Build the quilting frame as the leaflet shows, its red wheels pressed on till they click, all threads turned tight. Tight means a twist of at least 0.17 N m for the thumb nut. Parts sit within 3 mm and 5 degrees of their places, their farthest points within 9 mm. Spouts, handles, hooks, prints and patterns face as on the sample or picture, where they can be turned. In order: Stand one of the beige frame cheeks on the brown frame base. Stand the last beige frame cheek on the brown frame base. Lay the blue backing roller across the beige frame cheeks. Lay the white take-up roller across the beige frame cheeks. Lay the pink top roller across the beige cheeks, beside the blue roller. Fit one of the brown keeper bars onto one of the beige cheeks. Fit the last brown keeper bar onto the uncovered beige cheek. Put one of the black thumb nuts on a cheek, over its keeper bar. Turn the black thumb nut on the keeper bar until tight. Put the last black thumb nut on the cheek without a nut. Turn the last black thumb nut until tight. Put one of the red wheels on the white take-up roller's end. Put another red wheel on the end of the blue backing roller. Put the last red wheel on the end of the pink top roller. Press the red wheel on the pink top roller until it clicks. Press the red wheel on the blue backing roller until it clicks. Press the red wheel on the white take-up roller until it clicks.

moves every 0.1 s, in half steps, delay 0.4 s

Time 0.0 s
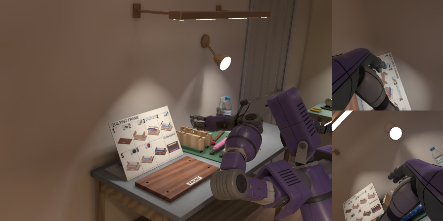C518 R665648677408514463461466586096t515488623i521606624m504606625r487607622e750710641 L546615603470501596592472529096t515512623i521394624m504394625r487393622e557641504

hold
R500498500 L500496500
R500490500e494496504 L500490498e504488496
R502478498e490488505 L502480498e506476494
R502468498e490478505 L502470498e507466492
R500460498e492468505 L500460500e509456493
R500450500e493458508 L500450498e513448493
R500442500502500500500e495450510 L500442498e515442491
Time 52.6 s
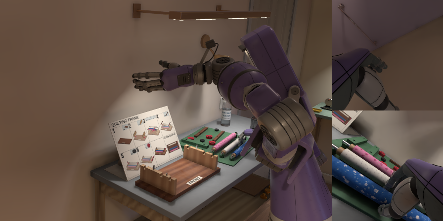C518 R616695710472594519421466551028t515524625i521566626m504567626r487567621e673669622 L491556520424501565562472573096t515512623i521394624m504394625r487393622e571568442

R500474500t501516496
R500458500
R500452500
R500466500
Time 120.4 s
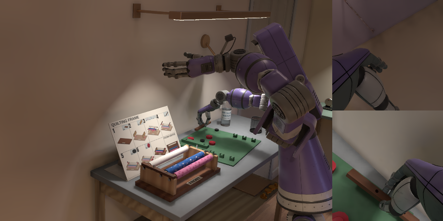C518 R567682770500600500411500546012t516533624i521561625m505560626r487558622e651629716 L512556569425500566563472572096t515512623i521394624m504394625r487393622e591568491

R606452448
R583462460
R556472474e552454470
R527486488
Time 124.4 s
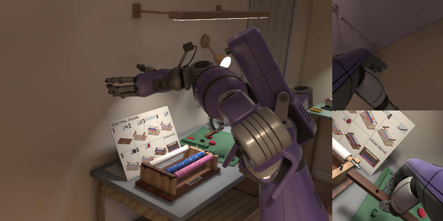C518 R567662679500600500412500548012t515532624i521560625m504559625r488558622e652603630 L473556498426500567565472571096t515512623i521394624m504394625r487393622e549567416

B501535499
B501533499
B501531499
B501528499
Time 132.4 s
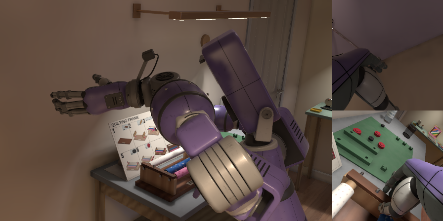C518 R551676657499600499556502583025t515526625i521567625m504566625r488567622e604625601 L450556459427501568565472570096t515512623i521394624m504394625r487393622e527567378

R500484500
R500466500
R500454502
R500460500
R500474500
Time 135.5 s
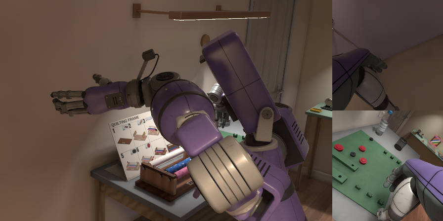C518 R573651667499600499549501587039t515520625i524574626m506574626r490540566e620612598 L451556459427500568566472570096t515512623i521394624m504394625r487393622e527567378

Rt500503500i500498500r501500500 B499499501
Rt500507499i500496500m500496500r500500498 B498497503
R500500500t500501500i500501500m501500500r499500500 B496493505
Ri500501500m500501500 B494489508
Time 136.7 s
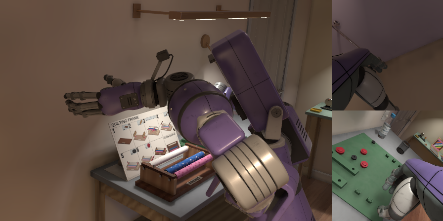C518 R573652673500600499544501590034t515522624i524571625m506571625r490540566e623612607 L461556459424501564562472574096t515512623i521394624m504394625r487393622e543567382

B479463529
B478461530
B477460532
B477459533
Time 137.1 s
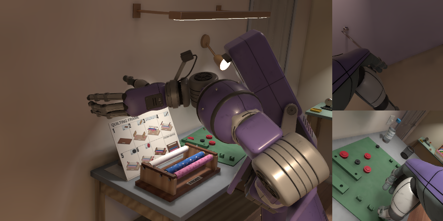C518 R571652680500600499538501593034t515522624i524571625m506571625r490540566e626612618 L474556459419500559557472578096t515512623i521394624m504394625r487393622e563567388

B476458534
B477459533
B476457534
B476458533
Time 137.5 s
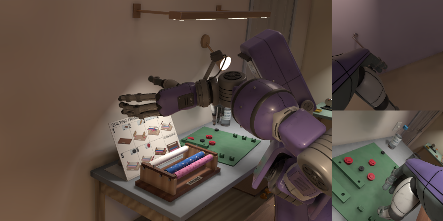C518 R569652689500600499530501596034t515522624i524571625m506571625r490540566e629612633 L492556460414500552550472582096t515512623i521394624m504394625r487393622e587567398

B476458533
R500500500 B477459533
B478460532
B478461530
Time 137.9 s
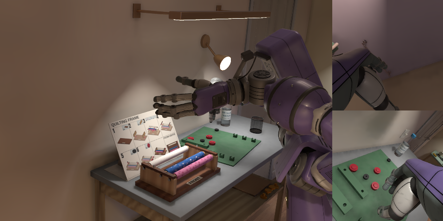C518 R565652698500600499520501598034t515522624i524571625m506571625r490540566e631612648 L510556463410500543541472587096t515512623i521394624m504394625r487393622e611567411

B479463529
B480465528
B481468526
B483470524
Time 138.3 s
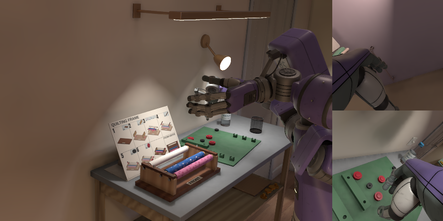C518 R561652707500600499511501599034t515522624i524571625m506571625r490540566e631612663 L528556468406500535533472590096t515512623i521394624m504394625r487393622e632567425

B484473522
B486476519
B487479517
B489481515
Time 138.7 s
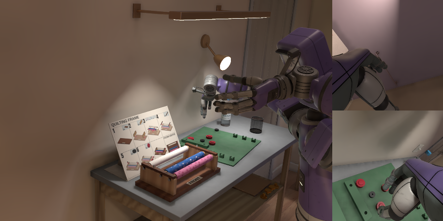C518 R557652715500600499503501600034t515522624i524571625m506571625r490540566e630612676 L543556474404500527526472593096t515512623i521394624m504394625r487393622e650567438

B492485512
B494489509
B496493506
B497496503
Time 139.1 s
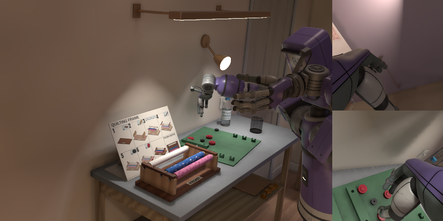C518 R553652719500600499498501600034t515522624i524571625m506571625r490540566e628612684 L553556478402500522521472594096t515512623i521394624m504394625r487393622e660567448

hold
hold
hold
hold
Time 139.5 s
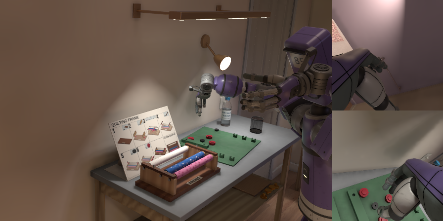C518 R552652721500600499496501600034t515522624i524571625m506571625r490540566e628612687 L556556480402501520519472594096t515512623i521394624m504394625r487393622e664567451

hold
hold
hold
hold
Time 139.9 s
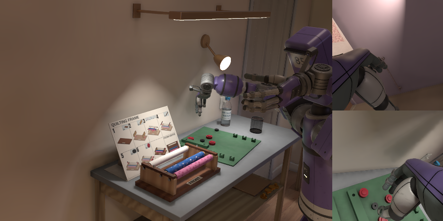C518 R552652721500600499496501600034t515522624i524571625m506571625r490540566e628612687 L557556480402501520519472594096t515512623i521394624m504394625r487393622e664567451

Re498504498
Re498518500 Le498504500
hold
Re496532498
Re490546495
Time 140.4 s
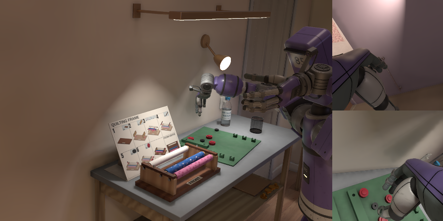C518 R552652721500600499496501600034t515522624i524571625m506571625r490540566e628612687 L557556480402501520519472594096t515512623i521394624m504394625r487393622e664567451

R500500502e487556491
Re481564487
Re475566482
Re471564480
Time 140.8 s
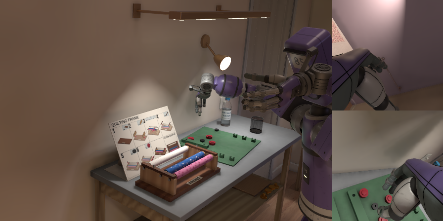C518 R552652721500600499495501600034t515522624i524571625m506571625r490540566e627618687 L557556480402500520519472594096t515512623i521394624m504394625r487393622e664567451

Re470560476
Re474546478
hold
hold
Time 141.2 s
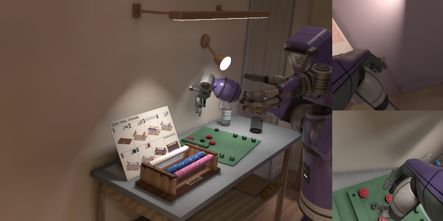C518 R552652722500600499496501600034t515522624i524571625m506571625r490540566e622631683 L557556480402501520519472594096t515512623i521394624m504394625r487393622e664567451

hold
hold
R513522515500490500500
R528550532500480500500
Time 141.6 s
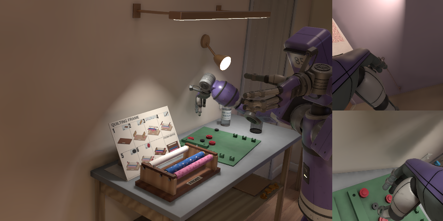C518 R552652721500600499495501600034t515522624i524571625m506571625r490540566e619637681 L557556480402500520519472594096t515512623i521394624m504394625r487393622e664567451

R541584545500472500500
R544608551502468500500
R544624551502466500500
R541622547502466500500
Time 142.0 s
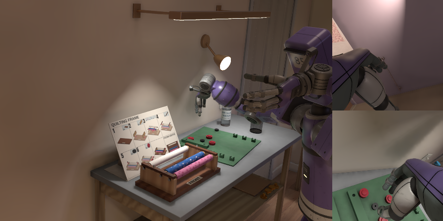C518 R553654723500600499491501600034t515522624i524571625m506571625r490540566e623639681 L556556480402501520519472594096t515512623i521394624m504394625r487393622e664567451

R530598532502472500500
R519566519502482500500
R507534509
hold
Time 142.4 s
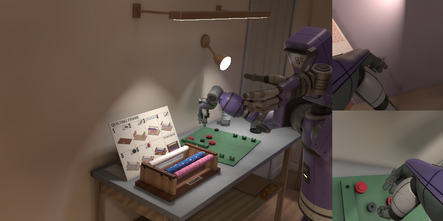C518 R562676733500600499469501595034t515522624i524571625m506571625r490540566e636651678 L557556480402501520519472594096t515512623i521394624m504394625r487393622e664567451

hold
hold
R486510493500498502500
R475520488
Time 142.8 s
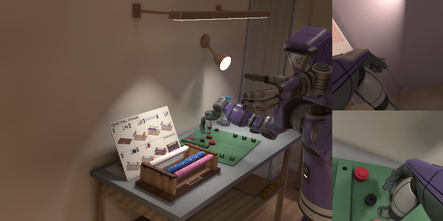C518 R566688737500600500458500591034t515522624i524571625m506571625r490540566e639654676 L557556480402500520519472594096t515512623i521394624m504394625r487393622e664567451

R477530490
R484534495
R492532497
R498526498
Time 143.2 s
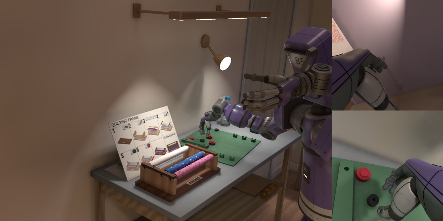C518 R563690736500600500458500591034t515522624i524571625m506571625r490540566e637655675 L557556480402500520519472594096t515512623i521394624m504394625r487393622e664567451

R500514498
R500508498
hold
Rt500502500i500497500m500497500
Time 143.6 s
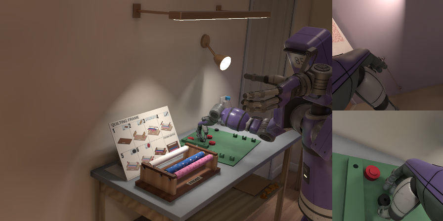C518 R561696735500600500458500591034t515522624i524571625m506571625r490540566e636657674 L557556480402501520519472594096t515512623i521394624m504394625r487393622e664567451

Rt500505500i500495500m500495500
Ri500495500m500495500
Rt500504500i500495500m500495500
Rt500503500i500495500m500495500
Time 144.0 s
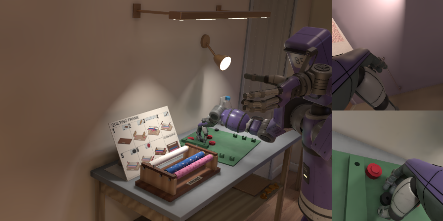C518 R561698735500600500458500591033t515523624i524570625m506571625r490540566e636657674 L557556480402501520519472594096t515512623i521394624m504394625r487393622e664567451

Rt500503500i500495500m500495500
Rt500499500i500495500m501500500
Ri500495500
Rt500505499i500499499m500497499
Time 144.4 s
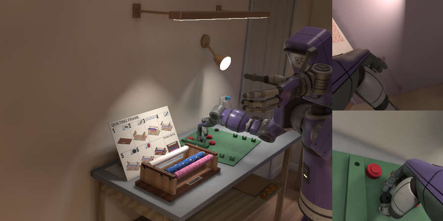C518 R561697735499600500458500591022t515527624i524564625m506565626r490540566e636657674 L557556480402501520519472594096t515512623i521394624m504394625r487393622e664567451

Rt501511498i499498499m499494498r500500498
R500498500r500500497
R500486502t501510498i499497499
R500470502i499496499m500494498r500500497
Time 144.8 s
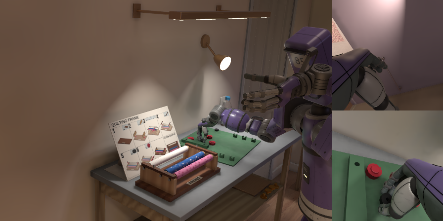C518 R561697735499600500458500591020t515526624i524559626m507564626r490540566e636657674 L557556480402501520519472594096t515512623i521394624m504394625r487393622e664567451

R500454500t500510498r500500497
R500448500t500510497
R500464500t500511497i500496498r500501497
R500484500
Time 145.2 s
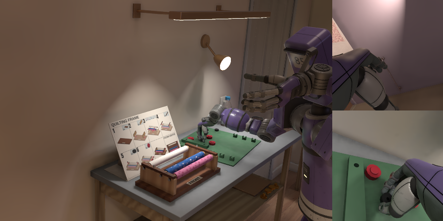C518 R561695735499600500458500591018t515529624i523560625m506563625r490540562e636656674 L557556480402501520519472594096t515512623i521394624m504394625r487393622e664567451

Ri499495498m500493497r500501497
Rt500511497
R498496496500498500500t500512497r500501498
R491474481500486500500
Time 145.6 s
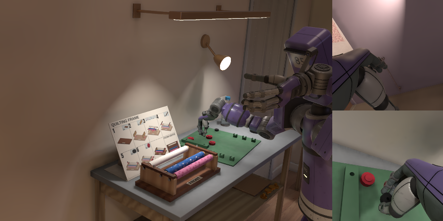C518 R561687735500600500458500591018t515529624i524560625m506563626r490541559e636654676 L557556480402500520519472594096t515512623i521394624m504394625r487393622e664567451

R481450458500472500500r500501499
R465440427500460500500
R451446400500452500500t501514496m500492497
R443454383500448500500
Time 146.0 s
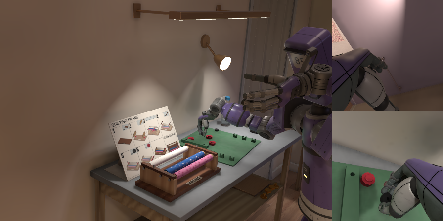C518 R560686734499600500454500589017t515529624i523560625m506563625r490542556e636654676 L557556480402501520519472594096t515512623i521394624m504394625r487393622e664567451

R441466379500448500500
R439472377500446500500m499492497e484488505
R441476377500446500500e477484506
R441478377498446502500
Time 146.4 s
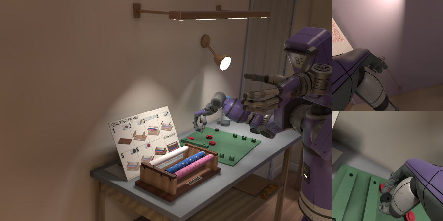C518 R551674716499600501429499571017t515529624i523560625m507563625r490543556e636653677 L557556480402501519519472594096t515512623i521394624m504394625r487393622e664567451

R437482373498446502500
R437484375500446502500
R437486375500446500500
R439488375500446500500
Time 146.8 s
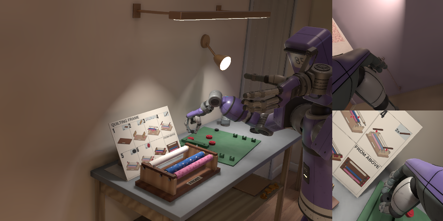C518 R539669690499600501408499539017t515529624i523560625m506563625r490543556e631650678 L557556480402501519519472594096t515512623i521394624m504394625r487393622e664567451

R437490373498446502500
R437492373498446502500
R435494373498446502500
R437494377500446502500
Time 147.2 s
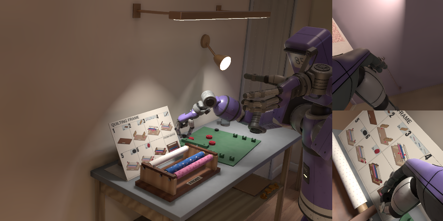C518 R527666665499600502400499503017t515529624i523560625m506563625r490543556e619647676 L557556480402501519518472594096t515512623i521394624m504394625r487393622e664567452

R437496375500446502500
R439498373500446502500
R439502373500448502500
R439506377500448502500
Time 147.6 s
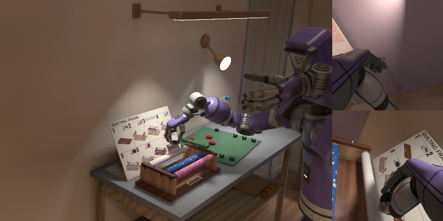C518 R514665640498600501406498465017t515529624i523560625m506563625r490543556e602649666 L557556480402501519518472594096t515512623i521394624m504394625r487393622e664567452

R441508379500448502500
R455512406500460502500t500513496
R471516438502472502500
R488512473
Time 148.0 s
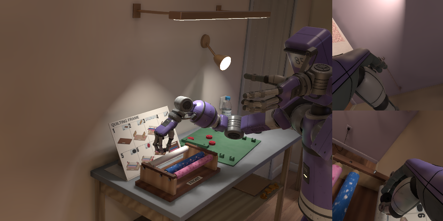C518 R502665614497600500426498433017t515529624i523560625m506563625r490543556e584646650 L557556480402501519518472594096t515512623i521394624m504394625r487393622e664567452

R497504492
hold
R500502502500500500500
hold
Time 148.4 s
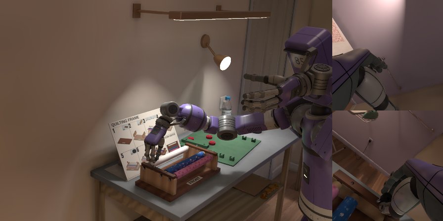C518 R495668599497600500442498418017t515529624i523560625m506563625r490543556e576642637 L557556480402501519519472594096t515512623i521394624m504394625r487393622e664567451

hold
hold
R502502498
R504508496
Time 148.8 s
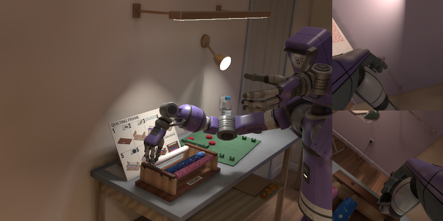C518 R495668600497600500442498418017t515529624i523560625m506563625r490543556e576642637 L557556480402501520519472594096t515512623i521394624m504394625r487393622e664567451

R504510496
R504510498
R502506500
R500506500
R500506500
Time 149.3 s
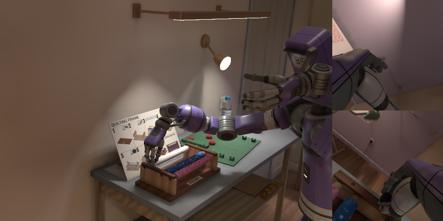C518 R496669599497600500442498418017t515529624i523560625m506563625r490543556e576643638 L557556480402501520519472594096t515512623i521394624m504394625r487393622e664567451

R500508498
R500508500t499513496m500491496
R500508500
R500508500
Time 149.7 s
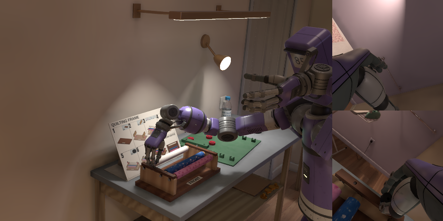C518 R496670599497600500442498418017t515529624i523560625m506563625r490543556e577644638 L557556480402501520519472594096t515512623i521394624m504394625r487393622e664567451

hold
hold
hold
hold
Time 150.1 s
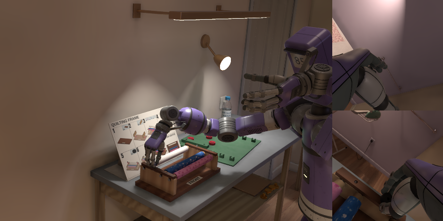C518 R496672599497600500442498418017t514529624i523560625m507563625r490543556e577645637 L557556480402501520519472594096t515512623i521394624m504394625r487393622e664567451

hold
R496498502498500496500t501511497i500497499m499493497
R494498504498504494500t500504499i500499500m500498499
R496498504498522494500t500499500i500501500m500501500
R498498504500544498500t499500500
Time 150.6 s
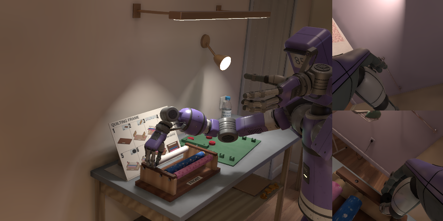C518 R496672599497600500442498418017t514529624i523560625m507563625r490543556e577645637 L557556480402501520519472594096t515512623i521394624m504394625r487393622e664567451

R498500504502572498500
R500500502502594498500m500499500
R500500500500606500500i499498500
R500500500500610502500
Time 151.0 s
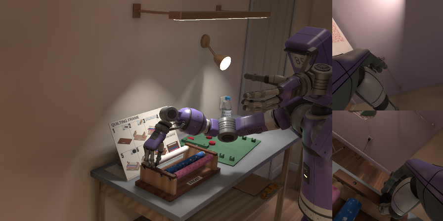C518 R495672599500600499430500428021t515527624i524561625m507565626r490543556e578646638 L557556480402500520519472594096t515512623i521394624m504394625r487393622e664567451

R500500500500610500500i499497499m500498499
R500502500500610500500t500502499
R500500500500610500500
R500500500502608498500
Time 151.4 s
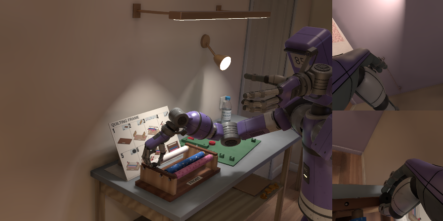C518 R495672599500600500401500490021t514527624i523562625m507565626r490543556e580651636 L557556480402501520519472594096t515512623i521394624m504394625r487393622e664567451

R500500498502608498500t501502500i501500500r500497510
R500500498502606498500t501503500i500499500r500499505
R502500498500588500500t500501500i500499500m500499500r500501500
R502500496500558500500t500499500i499500500m500500499r500501495
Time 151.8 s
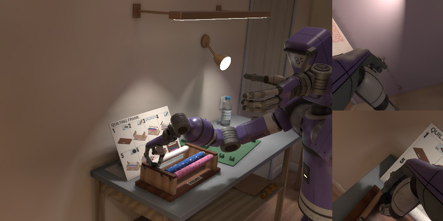C518 R495672600500600499422501562020t514527624i523561625m507564625r490543556e575651621 L557556480402501519519472594096t515512623i521394624m504394625r487393622e664567452

R502500498500512498500t500498500i499501500m500501500r500501495
R502500498500466498500t500497500i500502500m500501500
R500502500500422500500m500501500
R500502500500396500500t499500500
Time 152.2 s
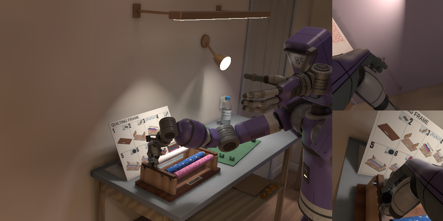C518 R495672600499600499471501596021t514528624i524562625m507566626r490542558e570641606 L557556480402501519519472594096t515512623i521394624m504394625r487393622e664567451

R502502502500382500500t500501500e536544603
R502500500500380500500
R500500500500378500500
R500500500498378500500i500501500m500501500r500500501
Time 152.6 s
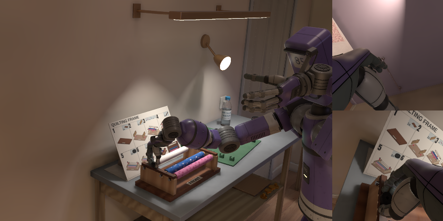C518 R495672599500600499433500575026t514525624i524564625m507567626r490543556e574649616 L557556480402501520519472594096t515512623i521394624m504394625r487393622e664567451

R500498502498380500500t501499500i500504500m500502500r500499505
R498498502496382500500
R496498502496380500500r500499505
R496498500496386500500t501502501i500497500m499496500r500499507
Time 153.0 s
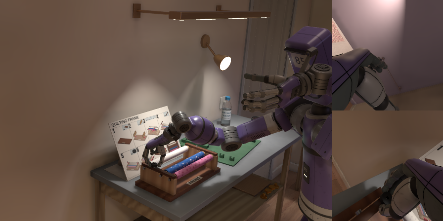C518 R495672599501600501400501499025t514526624i524565625m507568626r490543556e580653634 L557556480402501520519472594096t515512623i521394624m504394625r487393622e664567451

R498496498496404502500t501502500i500498500m499498499r500499505
R500496498498434502500t501507499i500496499m499496499r500500502
R500498500500482502500t500502500i500499500m500499500r500500501
R500500500500532500500t500507498i500497499m500497499r500500499
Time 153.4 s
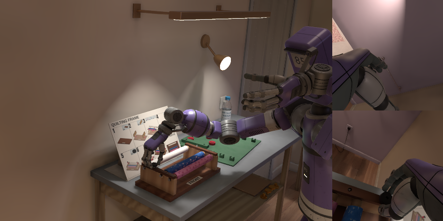C518 R495672600501600500433501426027t515525624i524567625m507568626r490541563e577645637 L557556480402500520519472594096t515512623i521394624m504394625r487393622e664567451

R500502502500578498500t500511497i499495499m500495498r500500497
R500502500500604498500t501513496i499494498m500494497
R500500500500616500500m500494498r500500497
R500500500500620500500t501511497r500500497
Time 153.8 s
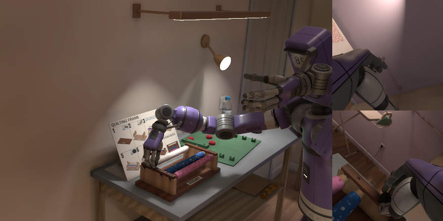C518 R495672599500600500447500415021t515528624i524564625m506565625r490541566e575642635 L557556480402501520519472594096t515512623i521394624m504394625r487393622e664567451

R500500500500620500500
R498500500500618500500r500501497
R498500500500618500500
R498500500502618500500
